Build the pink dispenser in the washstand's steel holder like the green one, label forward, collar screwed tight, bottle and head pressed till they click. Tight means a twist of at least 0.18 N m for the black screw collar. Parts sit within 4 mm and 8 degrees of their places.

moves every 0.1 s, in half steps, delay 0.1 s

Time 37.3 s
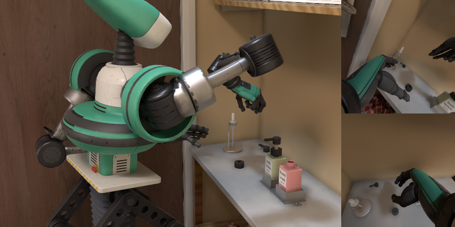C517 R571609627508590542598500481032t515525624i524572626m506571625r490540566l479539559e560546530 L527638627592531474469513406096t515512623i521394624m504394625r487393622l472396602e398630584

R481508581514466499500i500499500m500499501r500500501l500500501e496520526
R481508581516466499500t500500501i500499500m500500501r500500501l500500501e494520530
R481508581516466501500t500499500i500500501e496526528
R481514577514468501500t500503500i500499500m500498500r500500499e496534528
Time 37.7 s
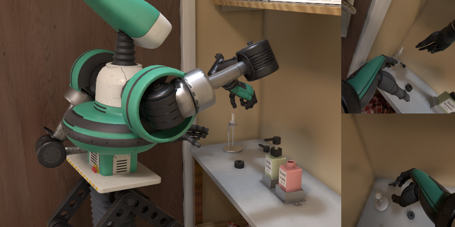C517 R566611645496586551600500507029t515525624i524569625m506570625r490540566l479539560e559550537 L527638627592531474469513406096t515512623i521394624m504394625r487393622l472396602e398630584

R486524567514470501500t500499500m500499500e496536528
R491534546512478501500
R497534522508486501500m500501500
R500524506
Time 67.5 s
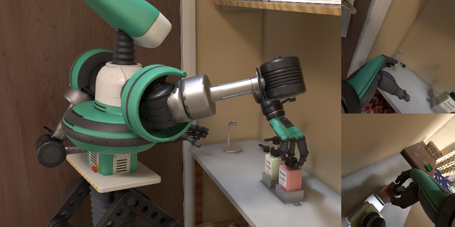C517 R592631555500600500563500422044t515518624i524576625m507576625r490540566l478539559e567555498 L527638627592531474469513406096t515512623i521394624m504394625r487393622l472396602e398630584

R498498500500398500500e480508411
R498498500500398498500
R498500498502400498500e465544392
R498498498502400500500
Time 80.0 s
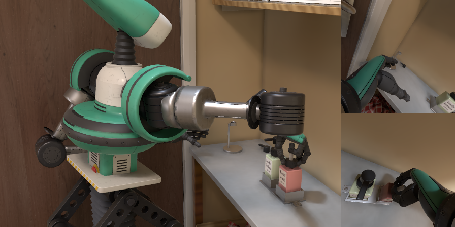C517 R591632556501600502599500485027t515526624i525566625m506569625r490542556l478542551e562568475 L527638627592531474469513406096t515512623i521394624m504394625r487393622l472396602e398630584

R500500500498602502500e526500588
R498500500498602502500e519492583
R498500498498602502500e511468583
R496500496498594502500e504458570
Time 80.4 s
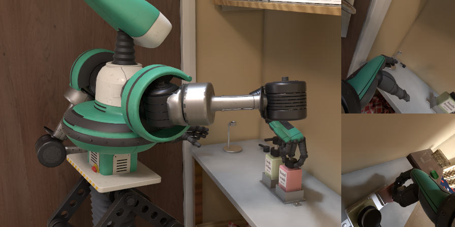C517 R592632556501600501561500421026t513526624i525566625m507570625r490542556l478542551e568566494 L527638627592531474469513406096t515512623i521394624m504394625r487393622l472396602e398630584

R494500496498580502500t510529490i496486495m498482493r500501500e499462554
R492500495500558502500
R488498495500528502500t516529490i496488496m498480493
hold
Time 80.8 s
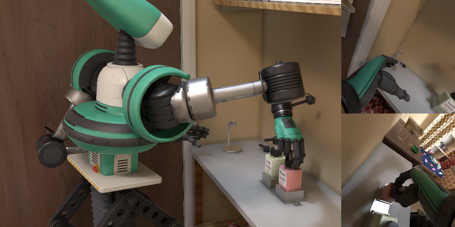C517 R593632556501600499508499400025t507527623i525563624m508571625r490542556l478542551e569559505 L528639627592531474469513406096t515512623i521394624m504394625r487393622l472396602e398630584

Rt518530489
hold
Rt510516497i498494498m498490497
Rt499500500i500499500m500499500
Rt499499500i500501500m500501500
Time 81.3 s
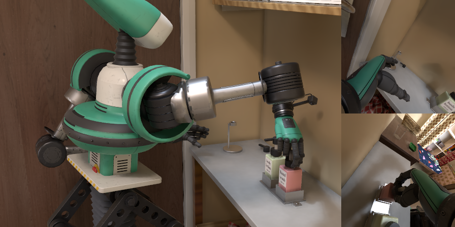C517 R593632555501600499505499400026t508526624i525564625m509571626r490543556l478542551e568559506 L527638627592531474469513406096t515512623i521394624m504394625r487393622l472396602e398630584

R492500499t499499500i500501500m500502500
Rt499499499i499501499m500503499
Rt499498499i499501499
Rt503492500i499508500m499507500r500499502l501498502
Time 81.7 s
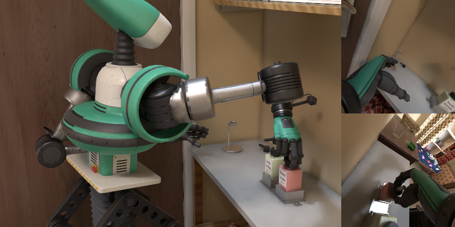C517 R592632555501600499504499400032t507524623i526568625m509573625r490543556l478542551e568560505 L527638627592531474469513406096t515512623i521394624m504394625r487393622l472396602e398630584

Rt505494501i499509500m498504500r500498506l501498503
Rt506496501i498508500m498501500l501498504
Rt505499501i499502501l500499505
Rt503500500r500500502
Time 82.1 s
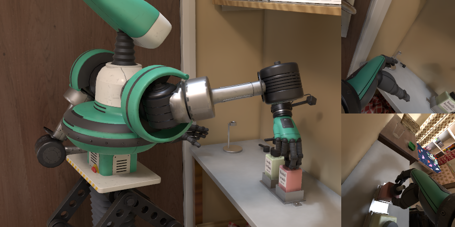C517 R592632555500600499504499400045t512517624i524577625m507577625r490541562l479539555e568560505 L527638627592531474469513406096t515512623i521394624m504394625r487393622l472396602e398630584

Rr500500502l500500503
Rt501501500i500499500r500500502
Rr500500502l501500502
Rr500500502
R500486500e496480500
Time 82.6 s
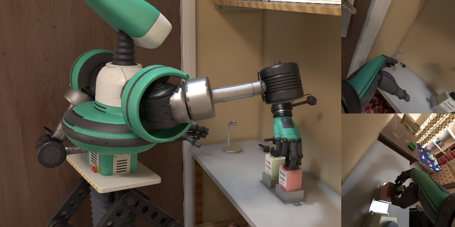C517 R592632555500600499504499400043t515518624i524576626m507576625r490541565l479539559e569560505 L527638627592531474469513406096t515512623i521394624m504394625r487393622l472396602e398630584

R500462500500496498500e492458499 Le502500500
R500436504500490498500t500499500i500501500e488452495
R497420508500484498500e484446495
R497422522500476496500t500496500i500503500m500503500e482444505
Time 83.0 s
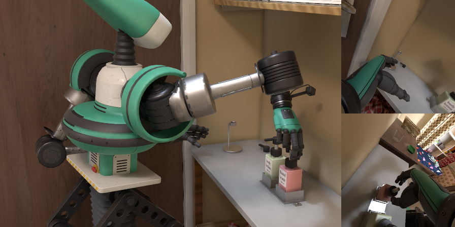C517 R592623556501600500509500400044t515518624i524576626m507576625r490541566l479539560e567553505 L527638627592531474469513406096t515512623i521394624m504394625r487393622l472396602e398630584

R493440542502470494500t500497500e485456521
R492462558502466494500t500495500i500504500m500505500
R492480564502464494500t500496500i500504500m500504500
R492490566502464494500t500496500i500504500m500504500
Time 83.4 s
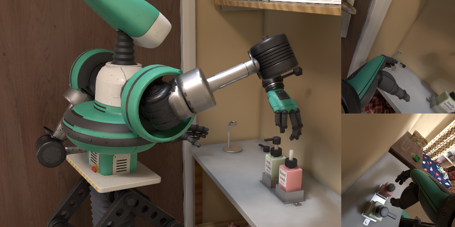C517 R591611565505600502532500405052t515513624i524580626m507580625r490541566l479539560e564544508 L527638627592531474469513406096t515512623i521394624m504394625r487393622l472396602e398630584

R490494565504464494500t500495500i500505500m500504500
R490494565504464494500m500504500
R490494565504464494500t500495500i500505500m500505500e490490533
R490496565504464494500
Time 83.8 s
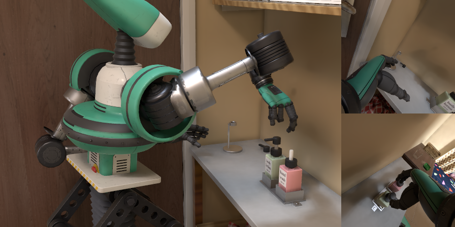C517 R589610580508599506556500417062t515508624i524585626m507585625r490541566l479539560e563543516 L527638627592531474469513406096t515512623i521394624m504394625r487393622l472396602e398630584

R492496566506464494500t500494500i500506500m500506500
R492496566506466494500
R492498564506466496500t500494500i500506500m500506500
R492500564506464496500
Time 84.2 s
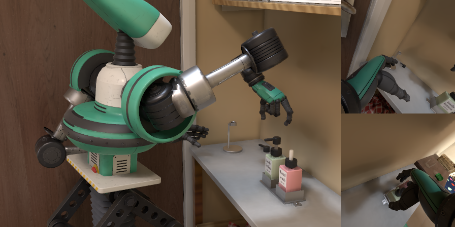C517 R587609594510599512576500435074t515502624i524592626m507592625r490541566l479539560e561542523 L527638627592531474469513406096t515512623i521394624m504394625r487393622l472396602e398630584

R492500566508464497500t500494500i500506500m500506500e495500520
R492500566508464497500e493496518
R492500566508464497500t501494500i500505500m500505500
R492502566508464497500t501495500i499504500m500504500
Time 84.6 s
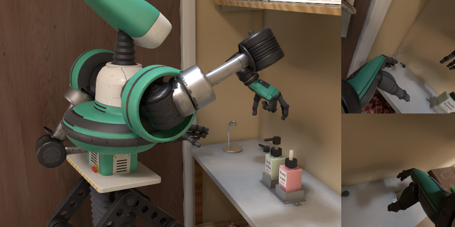C517 R585609609508598519591501458088t514496624i524599626m507598625r490541566l479539560e560542528 L527638627592531474469513406096t515512623i521394624m504394625r487393622l472396602e398630584

R492504568508462497500t500496499i499503499m500504500
R494504568508462497500t500497499i500503499m500504500
R494504568508464499500
R494506566508464499500t500498500m500503500e499516520
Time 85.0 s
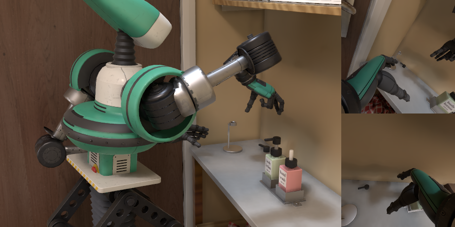C517 R584610624503597525599500485096t515490624i523601626m507603625r490541566l479539560e559545532 L527638627592531474469513406096t515512623i521394624m504394625r487393622l472396602e398630584

R494508566508462501500i500503499e499516518
R494518568508462501500i500503499e498524524
R496532568510464501500
R498554560508468501500t500499500m500501500
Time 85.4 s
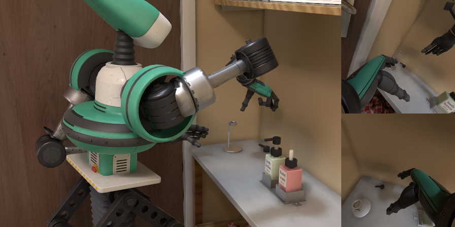C517 R582613639496595529599501513096t515489623i524604625m507605625r490541566l479539560e559549537 L527638627592531474469513406096t515512623i521394624m504394625r487393622l472396602e398630584

R501576544508476501500
R502592528506486500500e501554520
R503598516504492500500e497550522
R505596508502496500500e495550520
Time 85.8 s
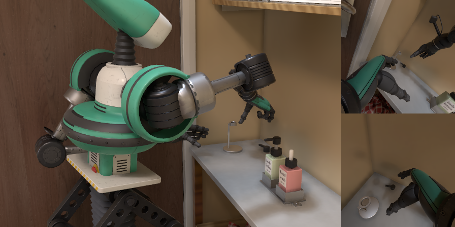C517 R582630648490594532596500529096t515488623i524605624m507606625r490541566l479539560e559560543 L527638627592531474469513406096t515512623i521394624m504394625r487393622l472396602e398630584

R506592506502498500500e495556516
R504578504502498500500e497560510
R502560502e498552504
R504536502
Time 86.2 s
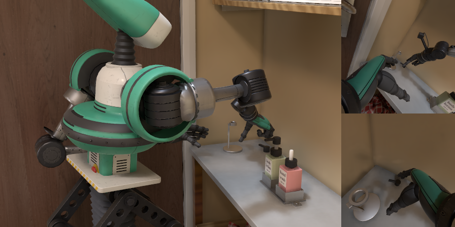C517 R582648650489594532595500531096t515488623i524605624m507606625r490541566l479539560e558572546 L527638627592531474469513406096t515512623i521394624m504394625r487393622l472396602e398630584

R502516500
hold
hold
hold
R514504503
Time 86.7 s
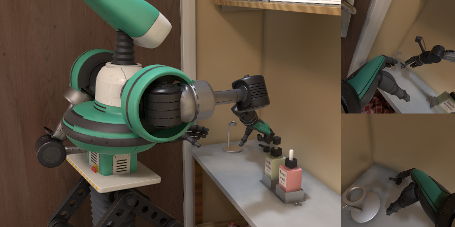C517 R583651650489594533595500531096t515488623i524605624m507606625r490541566l479539560e557576547 L527638627592531474469513406096t515512623i521394624m504394625r487393622l472396602e398630584

R528510508
R524520508
R512526505
R504526502
